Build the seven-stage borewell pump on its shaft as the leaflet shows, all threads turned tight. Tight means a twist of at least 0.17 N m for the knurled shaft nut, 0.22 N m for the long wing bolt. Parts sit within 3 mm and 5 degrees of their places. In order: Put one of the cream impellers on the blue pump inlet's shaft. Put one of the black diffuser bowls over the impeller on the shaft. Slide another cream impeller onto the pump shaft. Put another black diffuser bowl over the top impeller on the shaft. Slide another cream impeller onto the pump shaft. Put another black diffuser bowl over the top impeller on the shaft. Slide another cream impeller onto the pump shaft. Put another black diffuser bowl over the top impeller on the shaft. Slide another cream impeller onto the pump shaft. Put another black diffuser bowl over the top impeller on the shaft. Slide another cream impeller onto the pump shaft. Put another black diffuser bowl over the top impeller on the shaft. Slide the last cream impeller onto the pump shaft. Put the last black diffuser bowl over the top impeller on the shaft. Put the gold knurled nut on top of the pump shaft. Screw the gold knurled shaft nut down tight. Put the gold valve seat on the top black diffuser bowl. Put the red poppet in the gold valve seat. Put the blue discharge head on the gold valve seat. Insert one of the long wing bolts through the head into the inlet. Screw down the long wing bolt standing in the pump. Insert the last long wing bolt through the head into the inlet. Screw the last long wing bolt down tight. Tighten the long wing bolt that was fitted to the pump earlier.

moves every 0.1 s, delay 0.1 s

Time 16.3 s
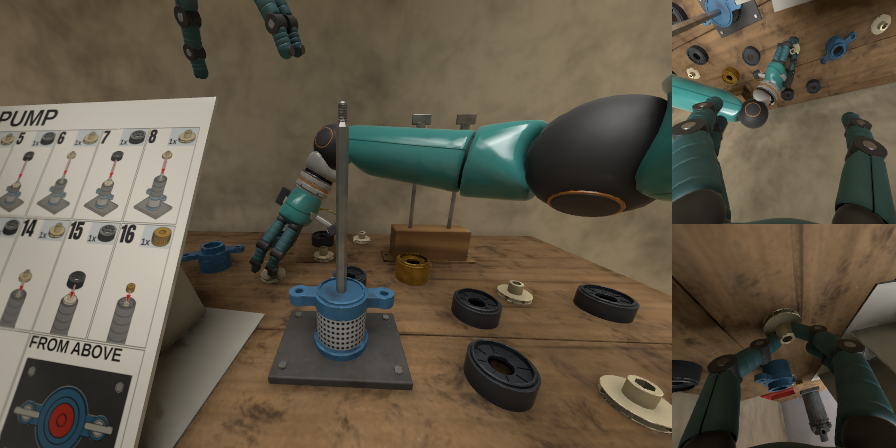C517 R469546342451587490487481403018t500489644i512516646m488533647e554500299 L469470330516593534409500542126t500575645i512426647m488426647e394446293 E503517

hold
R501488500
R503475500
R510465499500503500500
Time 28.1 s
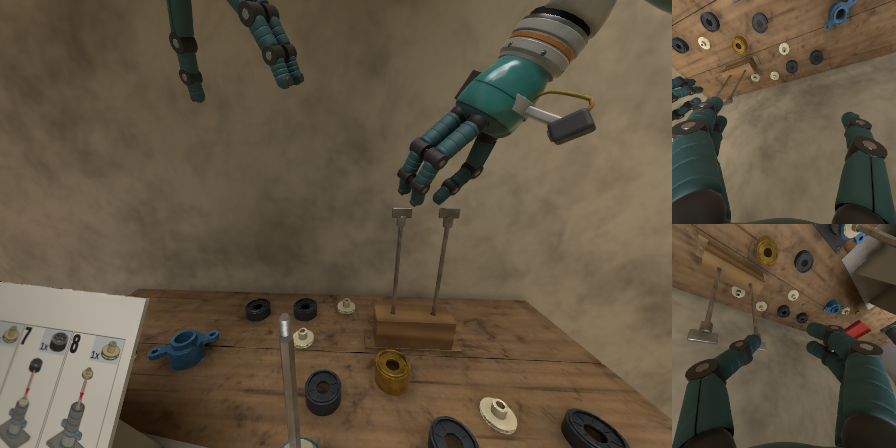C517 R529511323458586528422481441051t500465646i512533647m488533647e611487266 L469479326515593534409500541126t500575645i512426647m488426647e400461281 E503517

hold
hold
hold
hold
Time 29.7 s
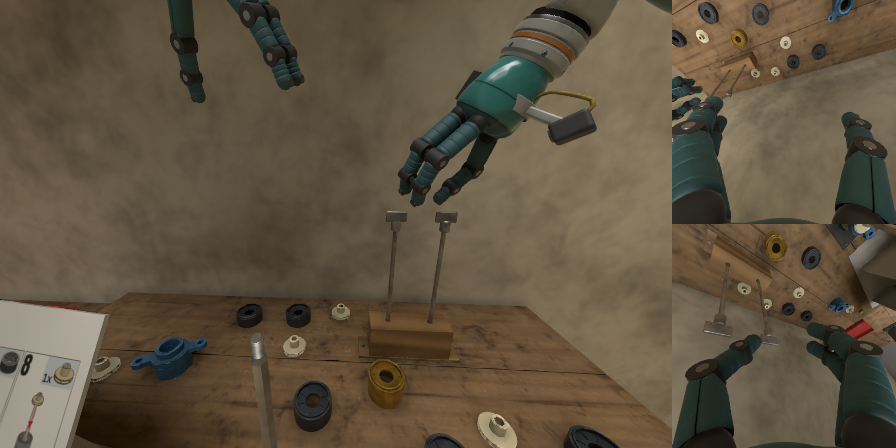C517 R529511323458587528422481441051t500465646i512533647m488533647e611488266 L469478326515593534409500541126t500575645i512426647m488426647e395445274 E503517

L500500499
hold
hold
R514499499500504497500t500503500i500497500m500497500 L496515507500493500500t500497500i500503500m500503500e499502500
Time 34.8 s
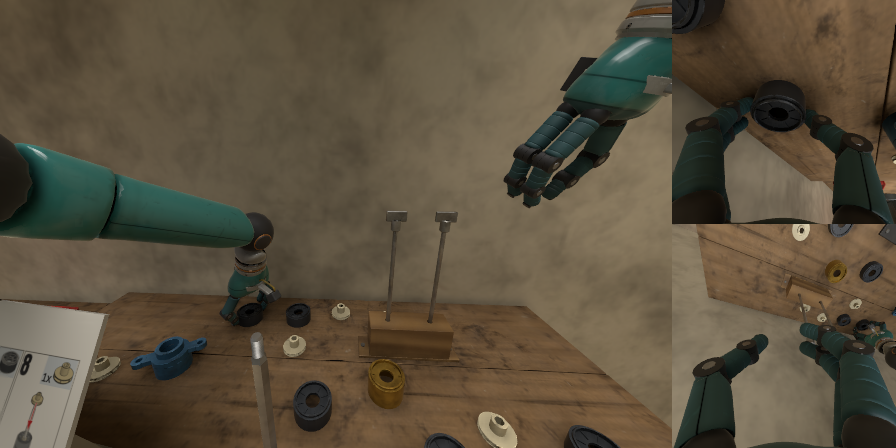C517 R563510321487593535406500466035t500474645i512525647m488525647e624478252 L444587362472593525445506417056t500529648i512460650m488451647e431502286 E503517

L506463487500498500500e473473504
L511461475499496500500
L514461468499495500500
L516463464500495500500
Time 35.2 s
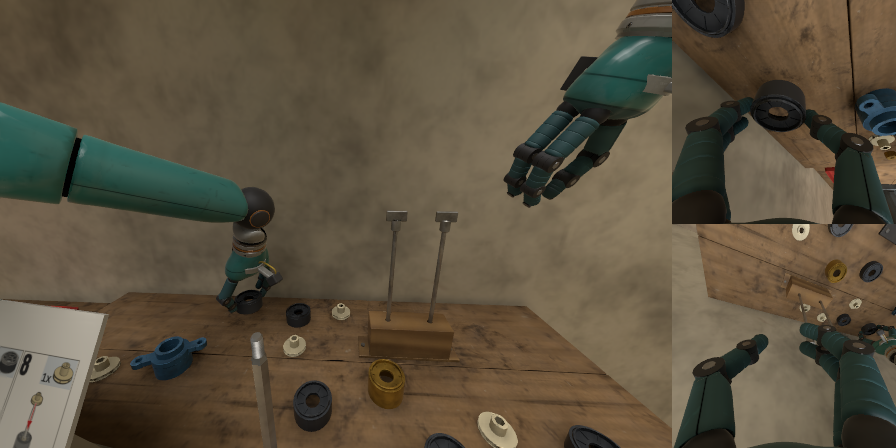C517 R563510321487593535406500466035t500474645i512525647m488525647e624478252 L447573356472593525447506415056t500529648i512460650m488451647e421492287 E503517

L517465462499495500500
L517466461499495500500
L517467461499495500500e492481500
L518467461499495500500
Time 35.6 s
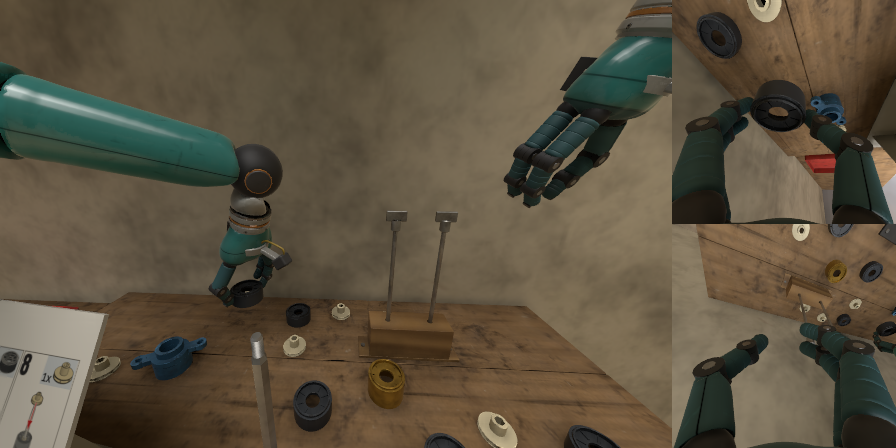C517 R563510321487593535406500466035t500474645i512525647m488525647e624478252 L456555337470593523454507411056t500529648i512460650m488451647e411481286 E503517

L518468460499494500500
L518468460499494500500
L518468460499495500500
L518468460499495500500e510478504
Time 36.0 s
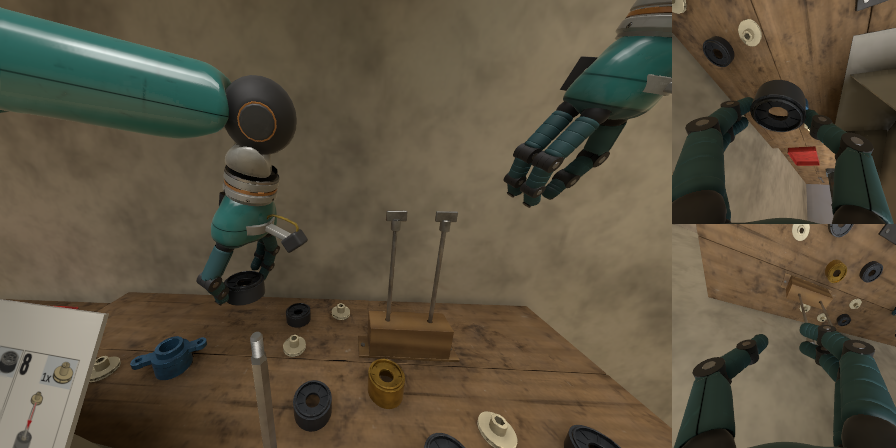C517 R563510321487593535406500466035t500474645i512525647m488525647e624478252 L463541320469593520461507408056t500529648i512460650m488451647e412475287 E503517

L518469460499495501500e514469504
L518469460499495501500e518461503
L519469459499495500500e520456501
L518470459499494500500e521462500
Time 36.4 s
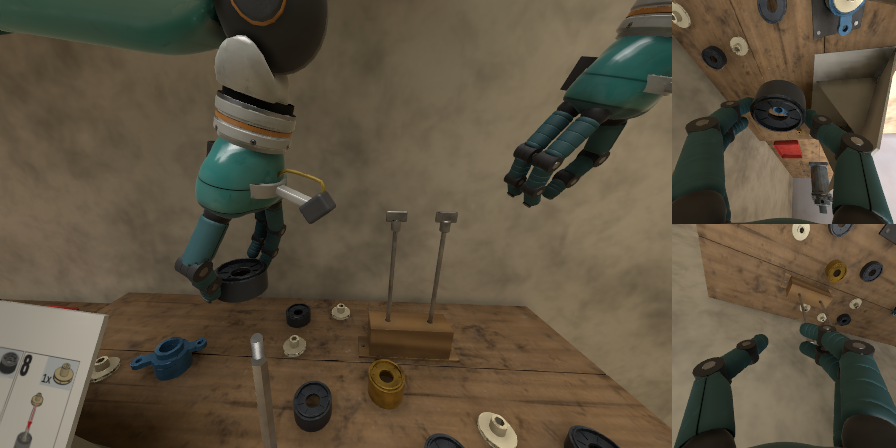C517 R563510321487593535406500466035t500474645i512525647m488525647e624479252 L471527302467593518468507406056t500529648i512460650m488451647e418459288 E503517

L518469460499494500500e523463498
L518472461499495500500e523469497
L515482468499497500500e519482499
L510493478499498500500e514493500
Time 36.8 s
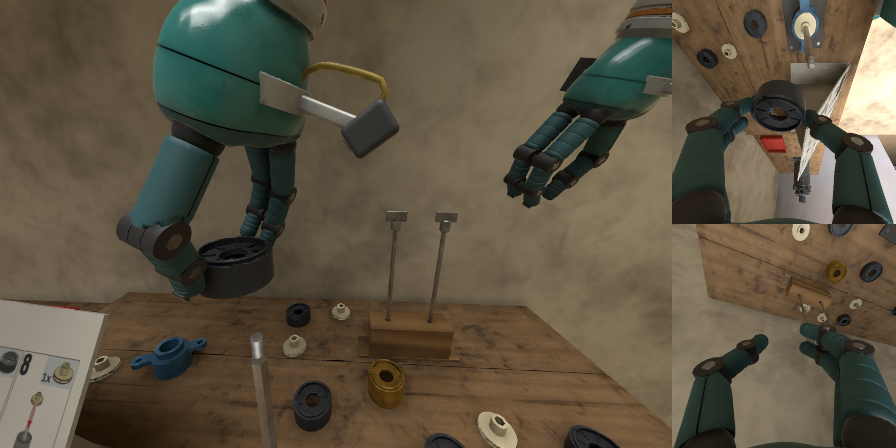C517 R563510321487593535406500466035t500474645i512525647m488525647e624478252 L479515285466593516475507403056t500529648i512460650m488451647e428446287 E503517

L505499489
hold
hold
hold
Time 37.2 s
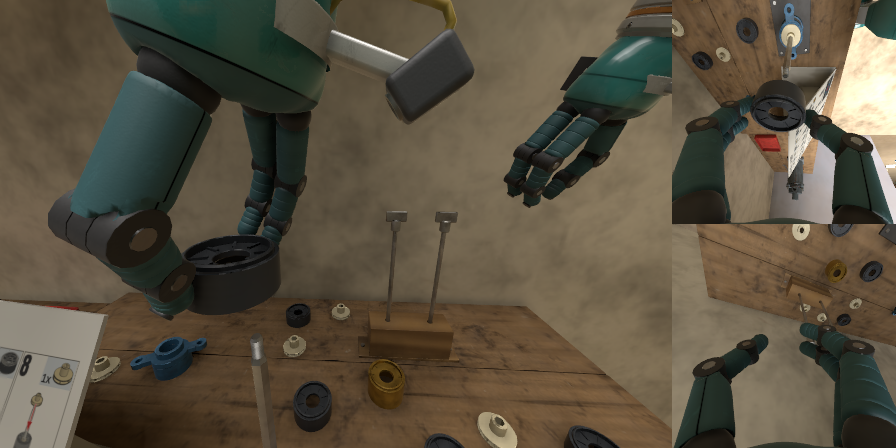C517 R563510321487593535406500466035t500474645i512525647m488525647e624478252 L481514281465593515476506403056t500529648i512460650m488451647e430445288 E503517

R486508499500499501500 L505505497
R472517497500498502500 L510510495
R463524496500497502500 L508515496
R459525496500496503500 L503517499501500499500
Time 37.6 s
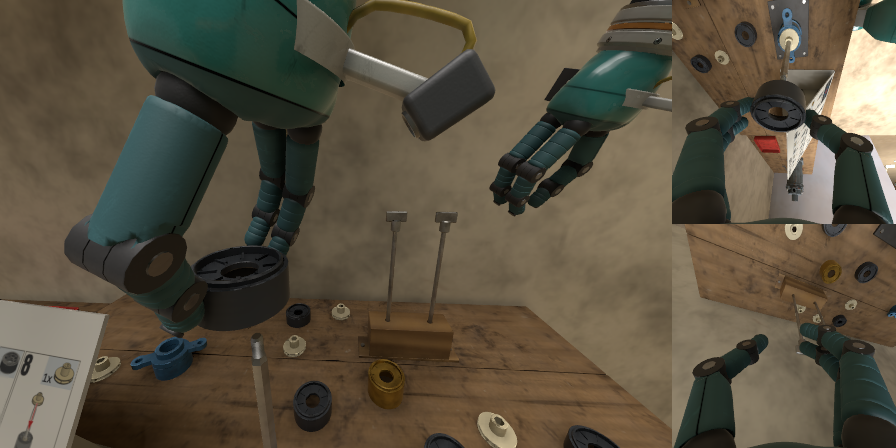C517 R555515320485592535407498464035t500474645i512525647m488525647e620483257 L484517280466593514476506403056t500529648i512460650m488451647e433448289 E503517

R457526495500496503500 L500519500
R456526496500497503500 L500523500
R456526498500496503500 L500533500
R458526500500496503500 L500543500
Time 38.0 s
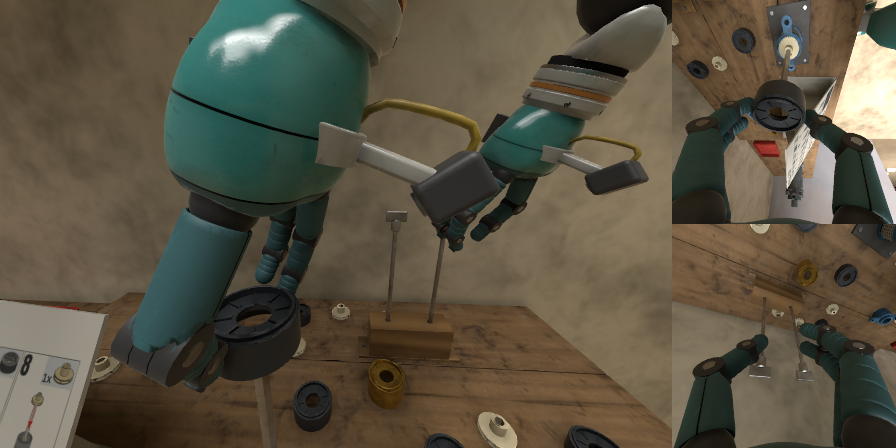C517 R536527318479592534409494459035t500474645i512525647m488525647e611493264 L484527280466593515476507403056t500529648i512460650m488451647e435455290 E503517

R458526502500496503500 L500548500
R458527505500496503500 L500549500
R459527509501497503500 L501548500e508530502
R460527512501497503500 L501547500e508528501
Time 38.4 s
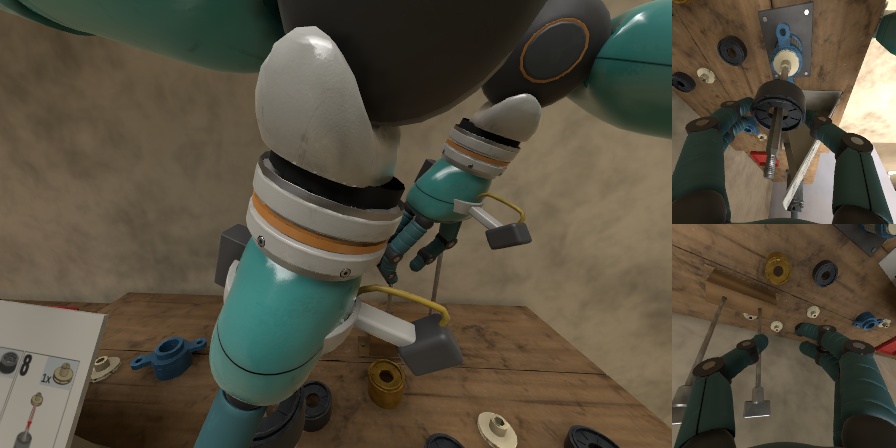C517 R517539319473591532412490453035t500474645i512525647m488525647e598501270 L484548280466593515476507403056t500529648i512460650m488451647e438469292 E503517

R461526516500496503500 L500540500
R462526519500496503500 L500531499
R463526522501496503500 L500517500
R464527523501496503500 L500505500
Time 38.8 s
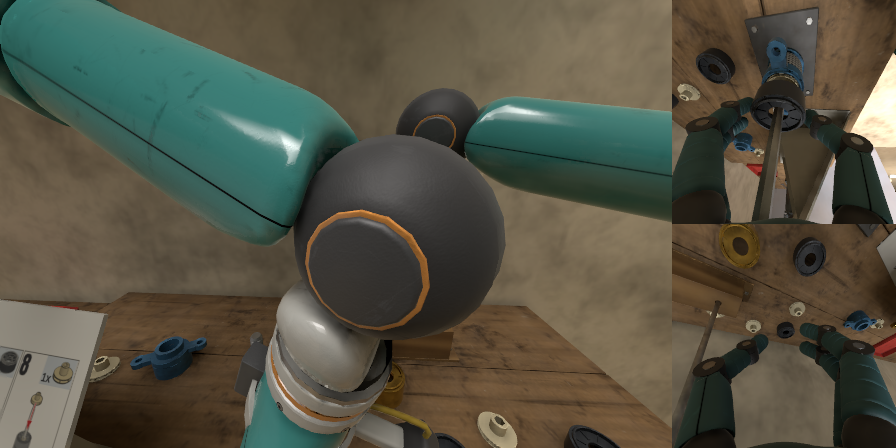C517 R499550326467589531415487448035t500474645i512525647m488525647e583507275 L484564279466593515476507403056t500529648i512460650m488451647e440478292 E503517

R465526524500497503500
R466527525500497503500
R467528524501496503500
R470528522501497503500
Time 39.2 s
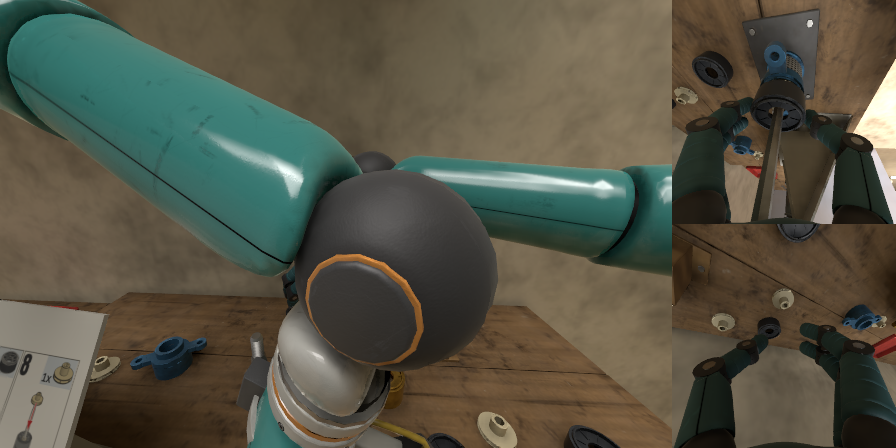C517 R483562337462588529419483444035t500474645i512525647m488525647e564510277 L484564280466593515476507403056t500529648i512460650m488451647e440478292 E503517

R480527515500498503500
R491524508
R498514504
R499505501501500500500
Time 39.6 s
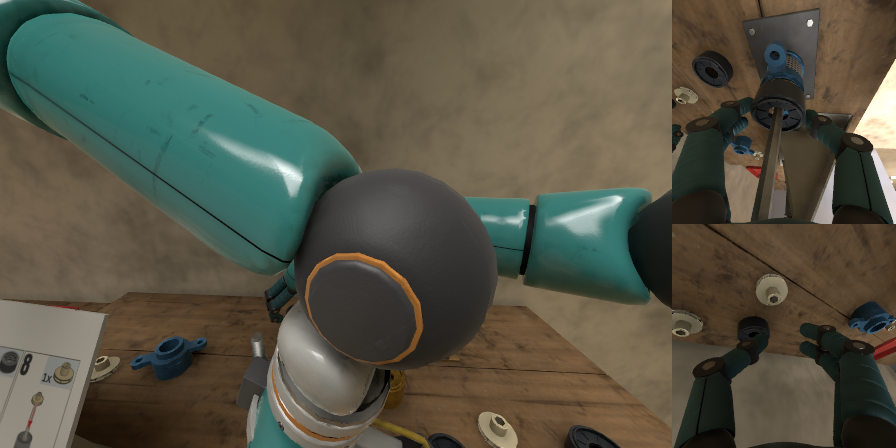C517 R475573343459587527421481441035t500474645i512525647m488525647e554512276 L484564280466593515476507403056t500529648i512460650m488451647e440478292 E503517

hold
hold
R503507498t500504500i500495500m500496500 L499503500
R506515496t500505500m500495500 L498505500
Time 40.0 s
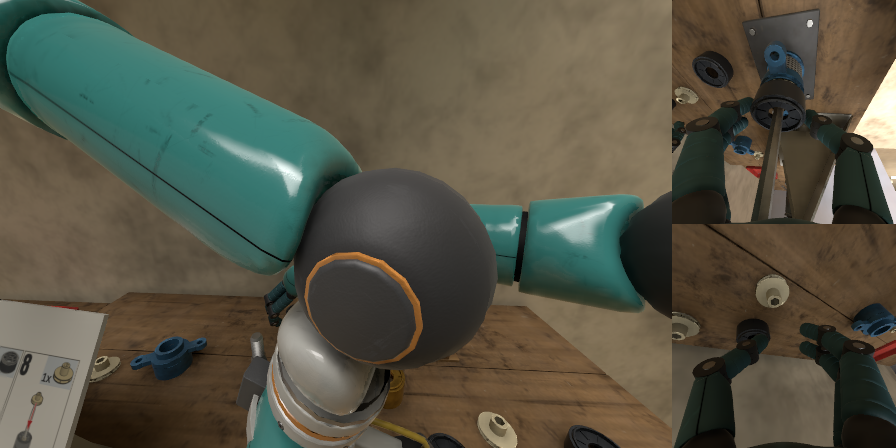C517 R475574343459587528421482441034t500474645i512525647m488525647e555513276 L484564280466593516476507403056t500529648i512460650m488451647e440478292 E503517

R505521496t500502500i500499500m500499500 L498507500
R502522498t500504499i500496499m500497499 L499508501
R500521499t500501500i500499500m500499500 L500508500
R500516500t500506499i500495499m500495499 L500507500
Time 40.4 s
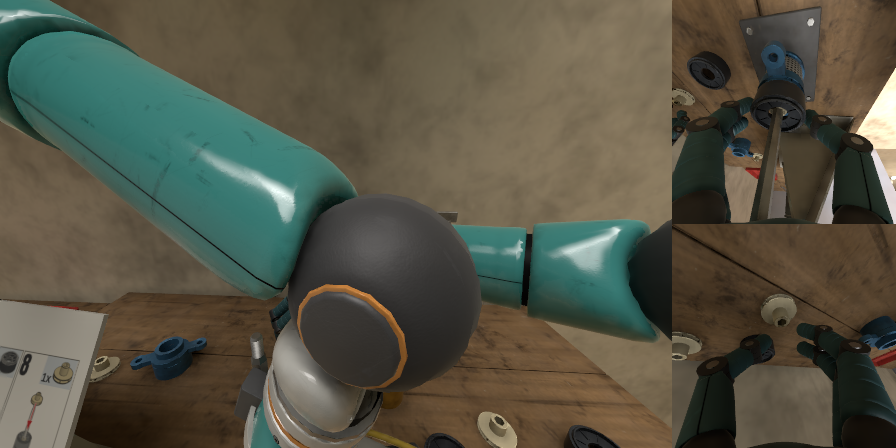C517 R477583341459587528421482441026t500478645i512521647m488521646e553517273 L483568280466593515476507403056t500529648i512460650m488451647e440480292 E503517

R500508500t500510497i500492498m500492498
Rt500499500i500501500m500500501 L500502500
R500501500t500496501i500503501
Rt500494502m500504501
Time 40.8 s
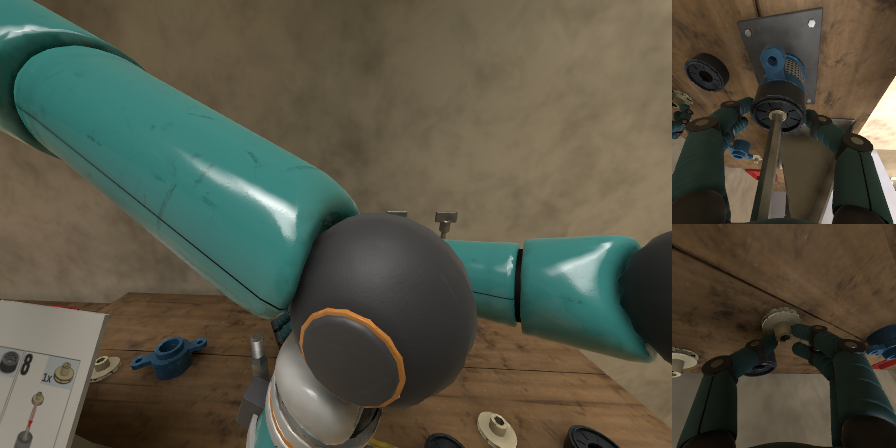C517 R477586341459587528421482441018t500483644i512517646m488517646e552517273 L483569280466593516476508403056t500529648i512460650m488451647e440481292 E503517

Rt500498501i500495501m500507500
Ri500490497
Rt500509499i500489497m500507500
Rt500510498i500490496m500507500
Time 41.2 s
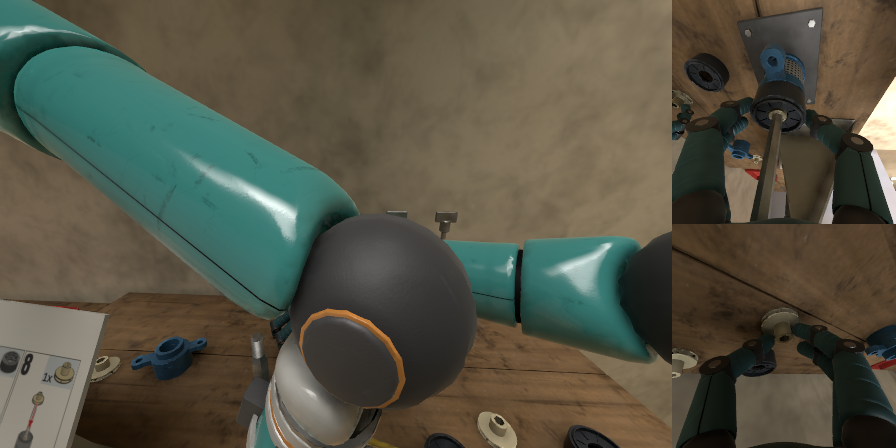C517 R477586341459587528421482441021t500481645i512514646m488524647e552517273 L483569280466593516476508403056t500529648i512460650m488451647e440481292 E503517

Ri500490496m500508500
hold
hold
L500502500
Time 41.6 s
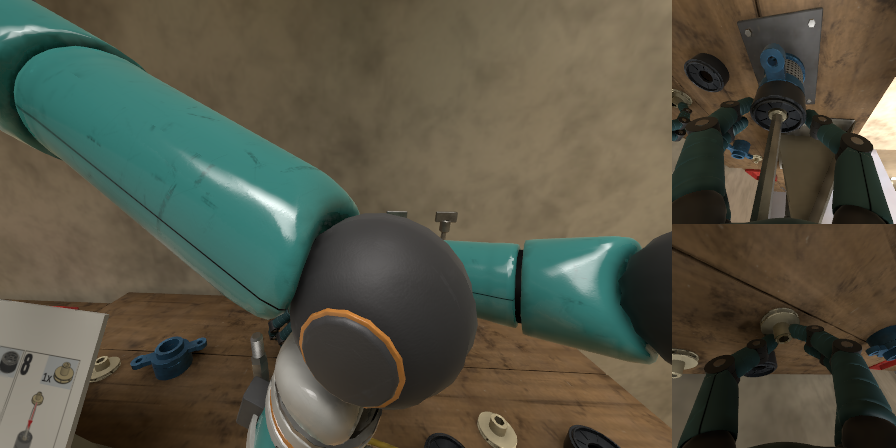C517 R477586341459587528421482441020t500485645i512512645m488531647e552517273 L483569280466593516476508403056t500529648i512460650m488451647e440481292 E503517

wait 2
L500501500t500496500i500506500
Lt500501500i500501500
L500500500t500502500i500498500m500498500
L500499500t500503500i500497500m500497500
Lt500503500i500496500m500495500
Lt500510499i500493499m500492500
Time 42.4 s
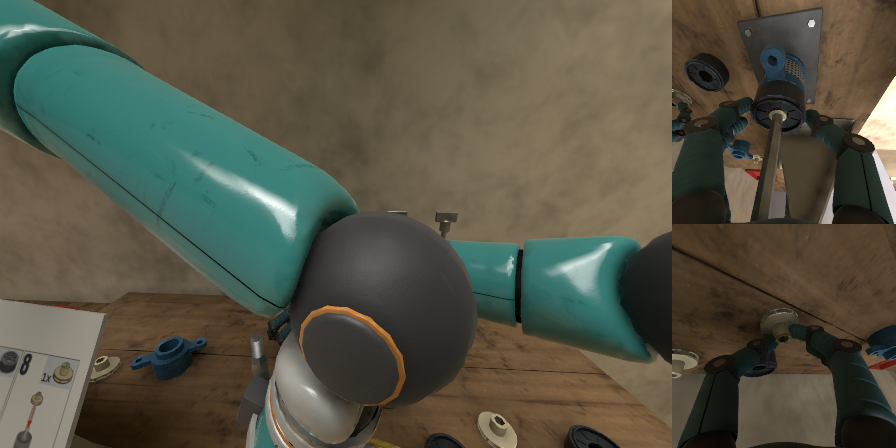C517 R477586341459587528421482441020t500485645i512512645m488533647e552517273 L483568280466593516476507403061t500532648i512458650m488449647e440481292 E503517

Lt500516498i500494498m500492500
L501499499t500512498i500498498m500496500
R500500500 L504493498i500502498m500501500
L508487497t500501499m500505500
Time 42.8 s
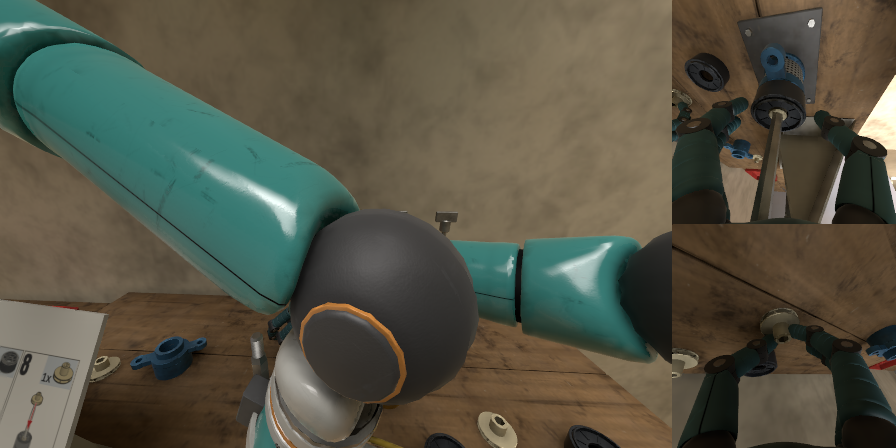C517 R477586341459587528421482441020t500485645i512512645m488533647e552517273 L484568280466593515476507403081t500546646i512453648m488442647e441480292 E503517

L509484496m500506500
L510482496m500507500
L510477496500502500500m500507500
L509471498500505501500m500507500
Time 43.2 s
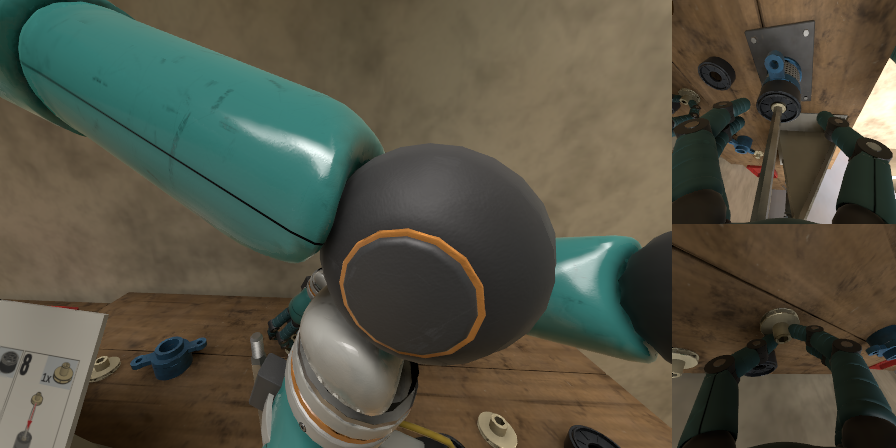C517 R477586341459587528421482441021t500485645i512512645m488533647e552517273 L488560278466593516476508403077t500546645i512455647m488449647e444475292 E503517

L503464503500513501500m500506500e500470500
L497460508499520501500e490464500
L491461512499522501500
R500499500 L487465515500522501500
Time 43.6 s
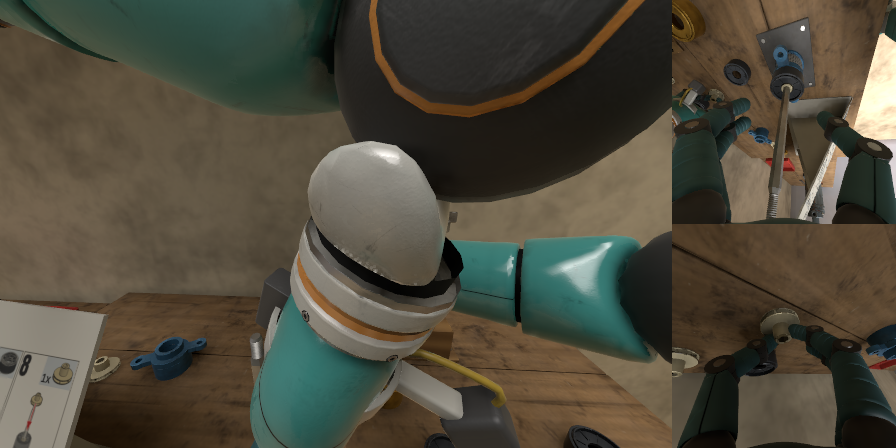C517 R477586341459587528421482441021t500485645i512512645m488533647e552517273 L489544280470593522454506411074t500546645i512455647m488455647e440462292 E503517

R500487500 L484467517500521501500
R500475498500499500500 L483468518500521501500
R500464493500496500500 L481468520500523501500
R501457487500492500500 L479467521500524501500
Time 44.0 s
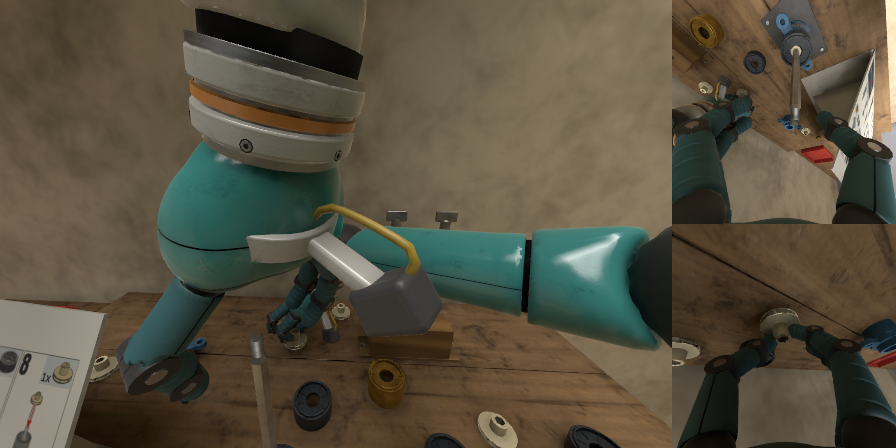C517 R477579340458587528422482440021t500485645i512512645m488533647e557515275 L482529288478592531428506431073t500546645i512455647m488455647e424450288 E503517

R501455481500489500500 L477466522500524501500
R502457476499488500500e524485506 L476467523500524502500e454480476
R502457473499488501500e523484506 L476468524500525502500e455483473
R502457472500489501500 L476470524500525501500e455488470
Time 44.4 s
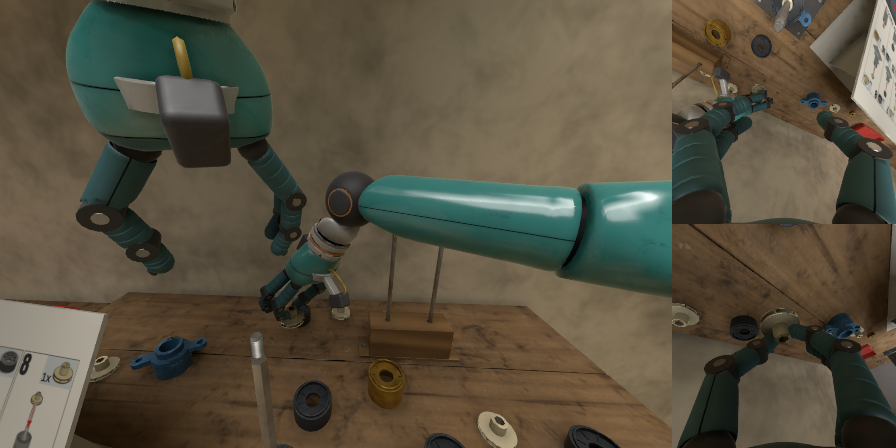C517 R478559331455587521433482428021t500485645i512512645m488533647e568509277 L472514298489592537408504462073t500546645i512455647m488455647e403442277 E503517

R501459471500489500500 L474473526500525501500e458496470
R501459471499488500500 L472475528500525502500e461499470
R502460469499488500500 L469483530500525502500
R502462467499488500500 L469493531500525501500
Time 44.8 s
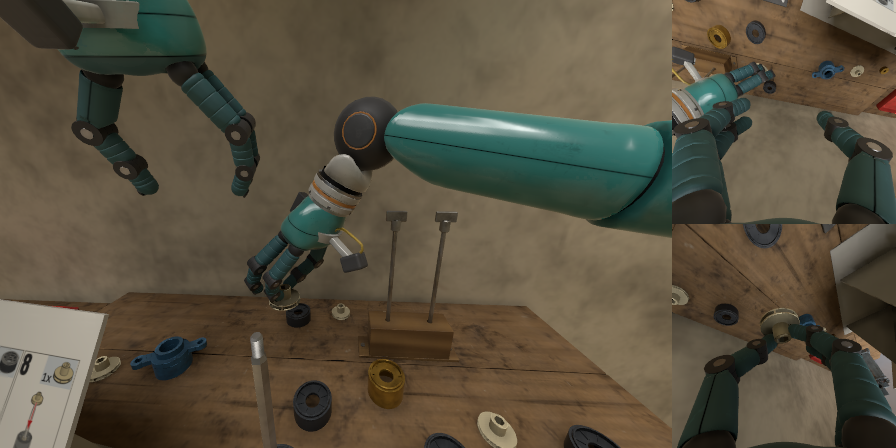C517 R479541318451586513446481418021t500485645i512512645m488533647e575502279 L460502309501592538400502499073t500546645i512455647m488456647e386441264 E503517

R502464466499488500500 L470507531500525501500
R502465465500489500500 L471517529501524501500
R502468462500489500500 L476521524501518501500
R502471460499488500500 L482518518501512501500
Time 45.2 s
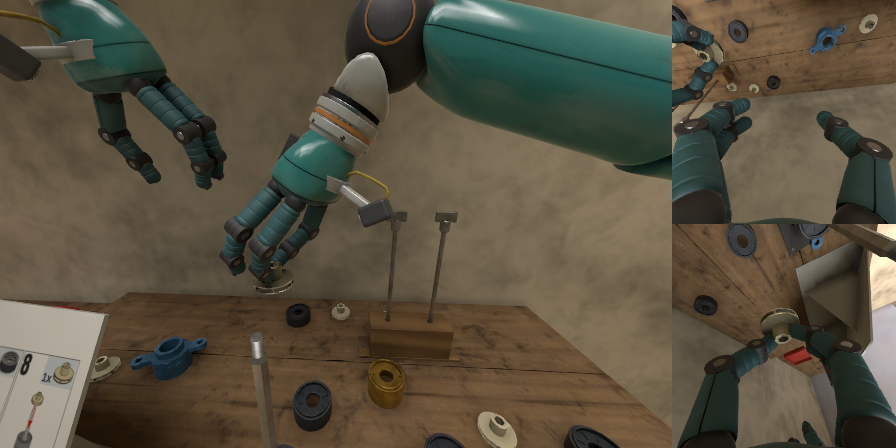C517 R480525302450587505461482410021t500485645i512512645m488533647e579496280 L447506322514593535406501534073t500546645i512455647m488456647e378447258 E503517

R502474459499488500500 L490510510501506501500
R503477462500490500500 L497503503
R502488469500493500500
R501499478499495500500
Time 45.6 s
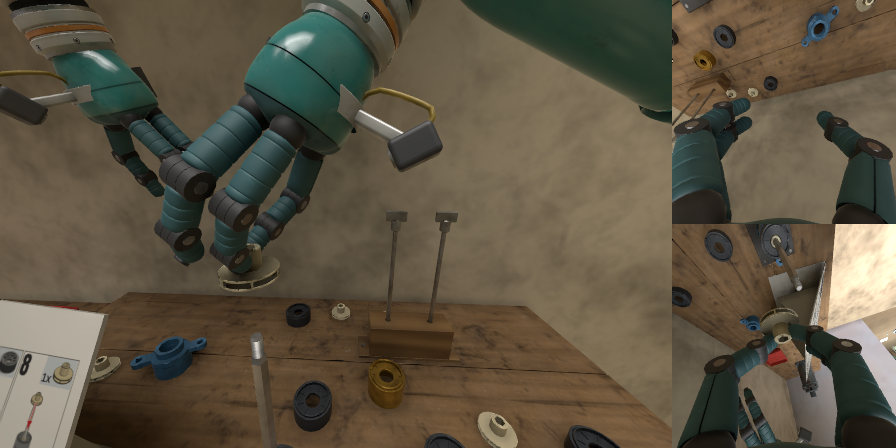C517 R482514285450587497475482405021t500485645i512512645m488533647e580492281 L443510326516593534409500541073t500546645i512455647m488456647e377449258 E503517

R500502489
R500501497
hold
hold
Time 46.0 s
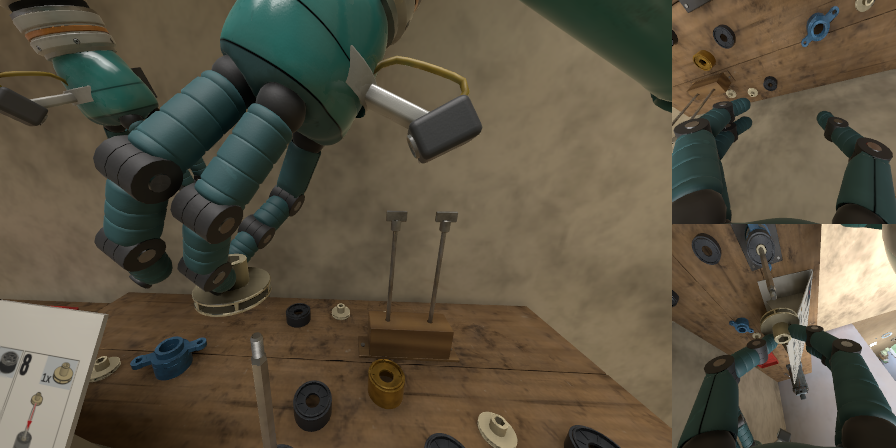C517 R482515280450587494479481404021t500485645i512512645m488533647e580493281 L443510326516593535409500541073t500546645i512455647m488456647e377449258 E503517

R505504499501504500500 L507512508499494500500
R509509498502508499500 L514525516499487499500
R508513498501509499500 L518532520500483499500e522510528
R504514499501508500500 L518532521500482499500
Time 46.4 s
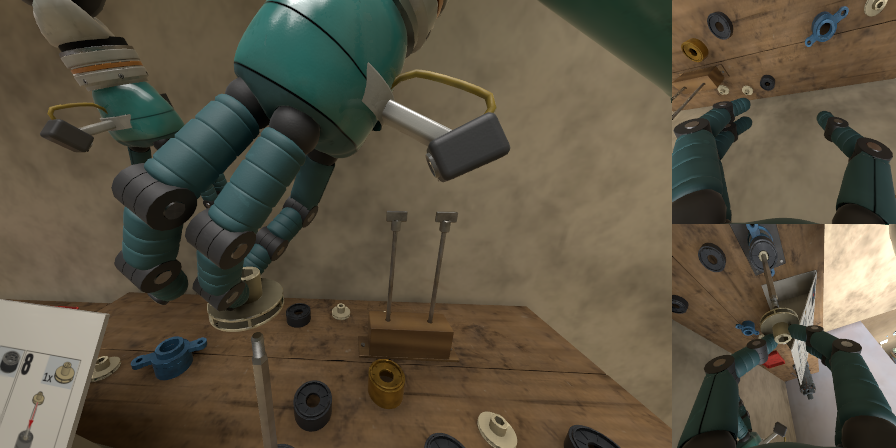C517 R485518280451587500469483406021t500485645i512512645m488533647e583495279 L448519332510593536403501525073t500546645i512455647m488456647e383452266 E503517

R501515499501504500500 L518532521500482499500
R500514500 L517533520500482499500
R500513500 L517533521501482499500
R500513500 L518533521501482499500
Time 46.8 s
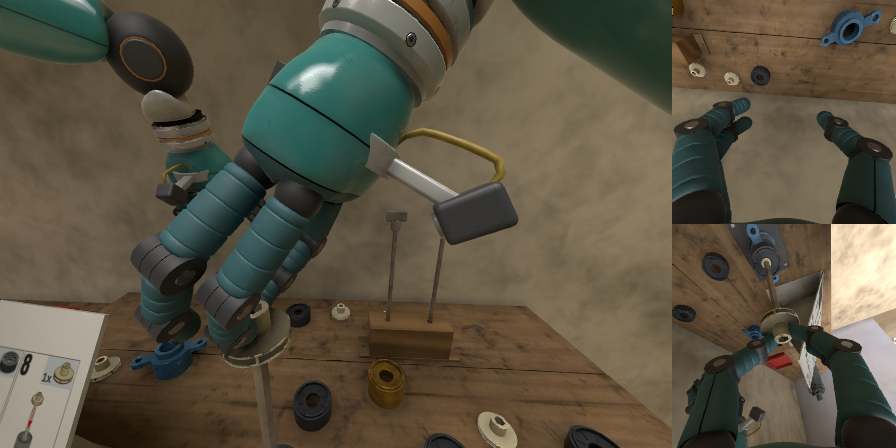C517 R485524280451587503466484407021t500485645i512512645m488533647e585499278 L455534341501593538400502498073t500546645i512455647m488456647e396460278 E503517

R500513500 L519533520500482499500
R500514500 L518533520500482499500
R500516500 L517533521500482499500e536521517
R500519501 L517533521500482499500
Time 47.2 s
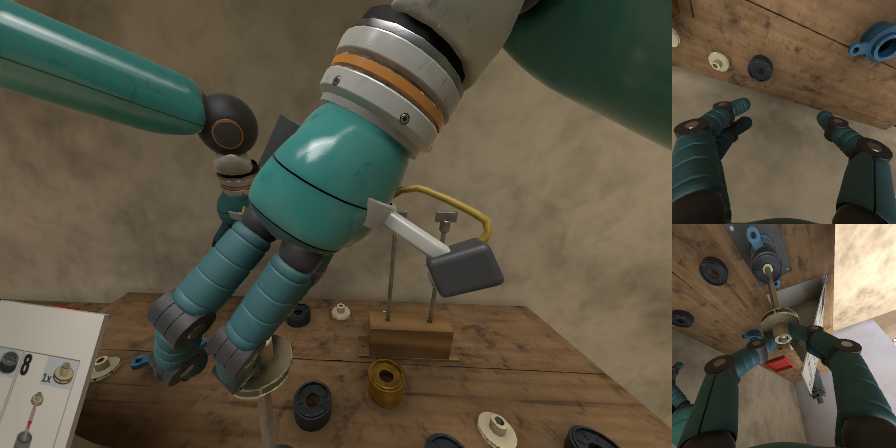C517 R485530280451587503466484407021t500485645i512512645m488533647e585501277 L462547349493593537404503474073t500546645i512455647m488456647e407468285 E503517

R500528501 L518532521501483499500
R500536501 L518533520501483499500
R500541501 L517534519500482499500
R500542501 L515534519500483499500
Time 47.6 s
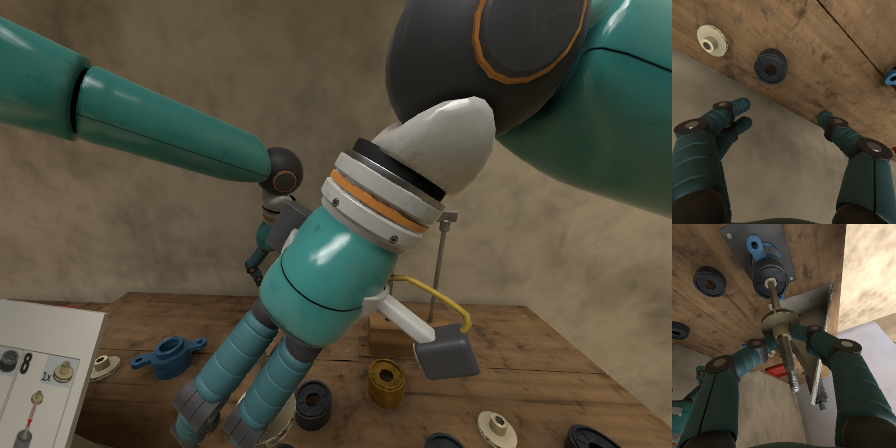C517 R485545280451587502466484407020t500485645i512512645m488533647e587510272 L470563359484593534416505446073t500546645i512455647m488456647e430483291 E503517

R500539501 L511532514500487499500
R500533501 L506527507501491499500
R500523501501501499500 L502515503
R500515500 L500505501501499500500
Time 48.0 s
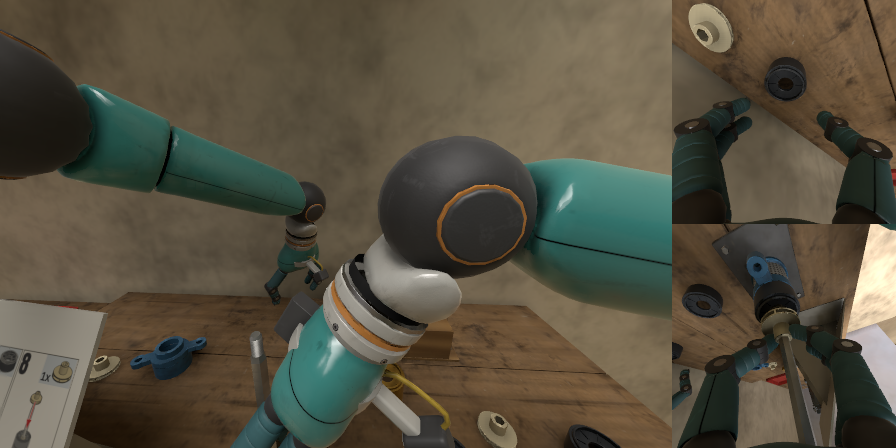C517 R485559280451587503466484407020t500485645i512512645m488533647e587516268 L474574363480593531425506434073t500546645i512455647m488456647e443491290 E503517

R501511500500500500500
R501509501500499500500
R500505501500494500500
R500503501500489499500
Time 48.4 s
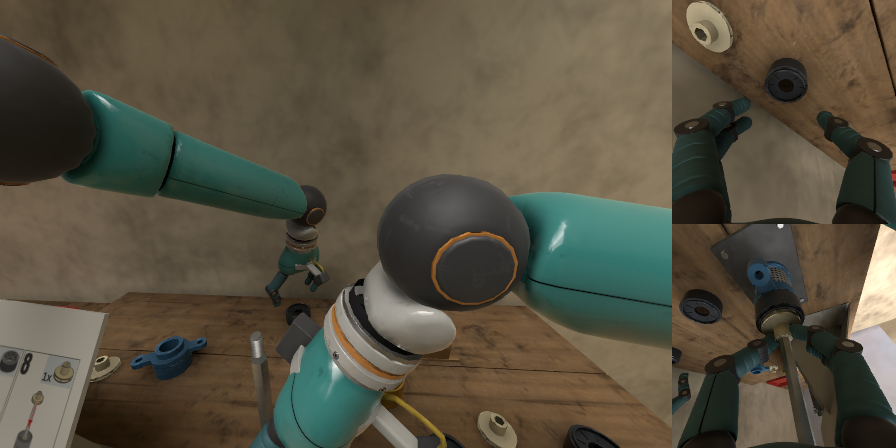C517 R484562280450587503468484407020t500486644i512513645m488533647e587518267 L474574363480593532425506434073t500546645i512455647m488456647e444492290 E503517

R500503500499486499500
R501503500500486500500
R501503500500491500500
L500500501
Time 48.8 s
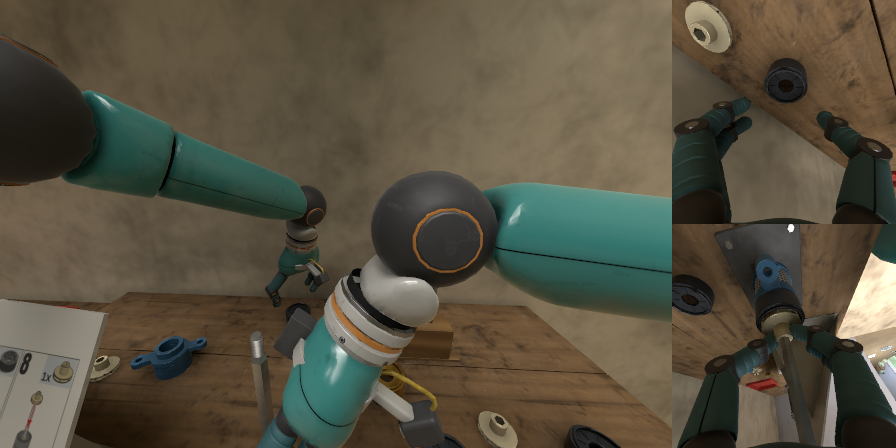C517 R485562280451587493485484402020t500486644i512513645m488533647e587515269 L474574363480593532425506434073t500546645i512455647m488456647e444492289 E503517

hold
hold
L500513499
L500526498
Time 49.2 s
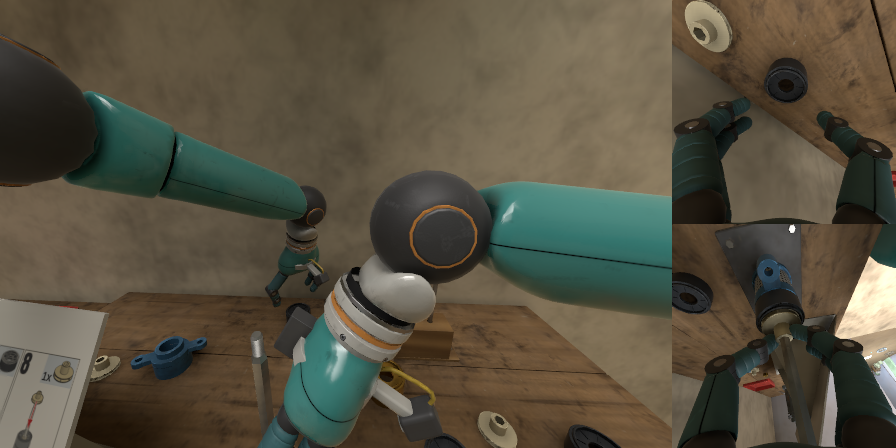C517 R485562280451587493487484402020t500486644i512513645m488533647e587514269 L474575364480593532425507434073t500546645i512455647m488456647e444493289 E503517

L501530498
L500524500
L500515500
L500505501500500500500
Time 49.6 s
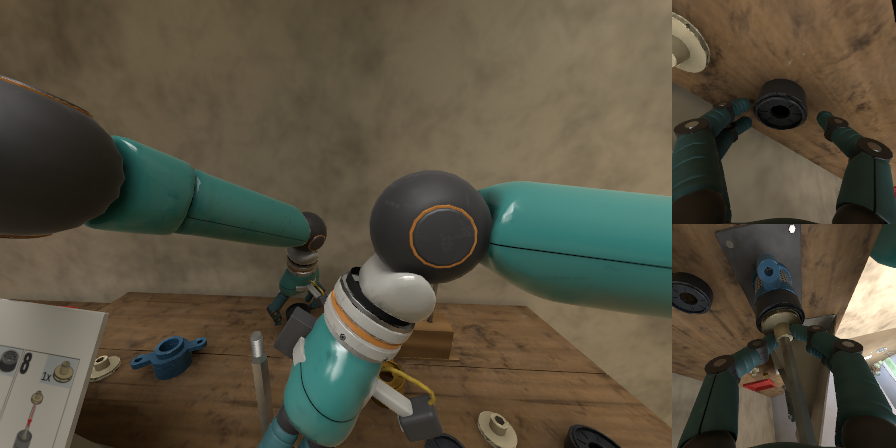C517 R485562280451587492487484402020t500486644i512513645m488533647e587514269 L474587363480593532425506434073t500546645i512455647m488456647e451501286 E503517

hold
hold
Lt500491500i500509500m500495500
Lt500489501
Lt500490501i500505502
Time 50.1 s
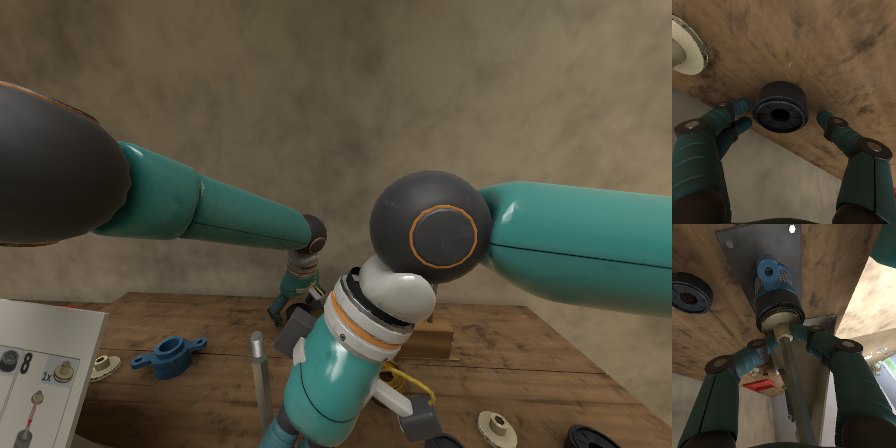C517 R485562280451587493487484402020t500486644i512513645m488533647e587514269 L474587363480593531425506434071t500544645i512457647m488455647e451502286 E503517

Lt500491501i500504502
Lt500490501i500505502
Lt500490500i500507501
Lt500489499i500509500
